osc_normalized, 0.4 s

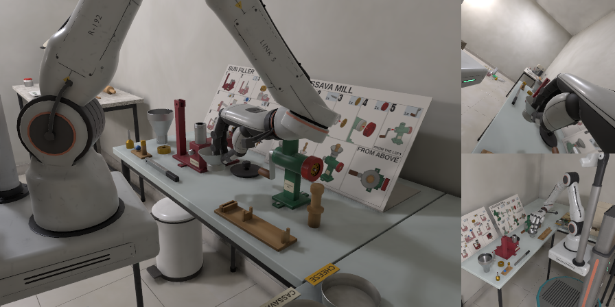R 415 67 121, -6 54 -84, -10 84 54, 0, tips 21 56 176, 34 76 178, 8 77 177, -14 60 80, -31 59 72. Base. Camera 14 -672 435, 47 81 -35, 87 -50 0

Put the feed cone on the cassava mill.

[0.293, -0.290, 0.356, -0.007, 0.000, -0.282, 1.00, 0.000, 0.000, 0.000, 0.000, 0.000, 0.000, 0.000, 0.000, 0.000, 0.000, 0.000, 0.000, 0.000, 0.000, 0.000, 0.000, 0.000, 0.000]
